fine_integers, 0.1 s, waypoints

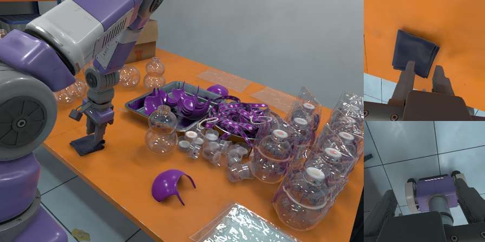R 492 31 933, 0 0 -100, 0 -100 0, 94. L -231 496 788, -24 1 -97, 97 -1 -24, 30. Camera 392 72 1290, -49 71 -50, 78 62 12
49244,3092,93347,-31414,-3,0,9400,-23142,49613,78758,-21020,-20683,2478,3019

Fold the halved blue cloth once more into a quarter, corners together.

49222,3075,93358,-31412,-2,0,9400,-25943,46650,82823,-21926,-21557,856,8459
